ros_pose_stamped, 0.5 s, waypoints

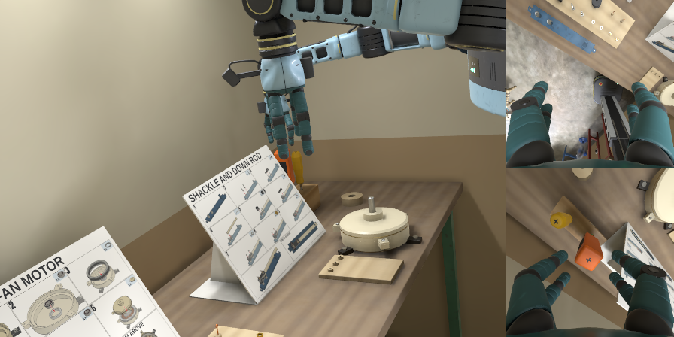R 528 -534 258, 0 0 -100, -26 97 0, 59, tips 19 -38 131, 19 38 131, -19 38 131, -19 -38 131. L 543 278 451, 0 0 -100, 0 -100 0, 112, tips 19 66 131, 19 -66 131, -19 -66 131, -19 66 131. Base. Camera 598 1224 677, 1 -96 -27, -99 3 -16
right_pose: {position: {x: 0.5276, y: -0.5344, z: 0.2585}, orientation: {x: -0.129, y: 0.992, z: 0.001, w: 0.002}}
right_gripper: {position: 0.0594}
right_thumb: {thumb_x: 0.0188, thumb_y: -0.0376, thumb_z: 0.1308}
right_index: {index_x: 0.0186, index_y: 0.0380, index_z: 0.1312}
right_middle: {middle_x: -0.0186, middle_y: 0.0378, middle_z: 0.1309}
right_ring: {ring_x: -0.0186, ring_y: -0.0379, ring_z: 0.1311}
left_pose: {position: {x: 0.5431, y: 0.2781, z: 0.4505}, orientation: {x: -1.000, y: 0.000, z: 0.001, w: 0.000}}
left_gripper: {position: 0.1117}
left_thumb: {thumb_x: 0.0186, thumb_y: 0.0661, thumb_z: 0.1310}
left_index: {index_x: 0.0186, index_y: -0.0661, index_z: 0.1310}
left_middle: {middle_x: -0.0186, middle_y: -0.0661, middle_z: 0.1310}
left_ring: {ring_x: -0.0186, ring_y: 0.0661, ring_z: 0.1310}
base: {forward: 0.0000, left: 0.0000, turn_left: 0.000}

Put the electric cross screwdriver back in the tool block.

right_pose: {position: {x: 0.5283, y: -0.5347, z: 0.2638}, orientation: {x: -0.129, y: 0.992, z: 0.002, w: 0.001}}
right_gripper: {position: 0.0597}
right_index: {index_x: 0.0186, index_y: 0.0384, index_z: 0.1312}
right_middle: {middle_x: -0.0186, middle_y: 0.0382, middle_z: 0.1310}
right_ring: {ring_x: -0.0186, ring_y: -0.0383, ring_z: 0.1311}
left_pose: {position: {x: 0.5431, y: 0.2780, z: 0.4506}, orientation: {x: -1.000, y: 0.000, z: 0.001, w: 0.000}}
base: {forward: 0.0000, left: 0.0001, turn_left: 0.000}
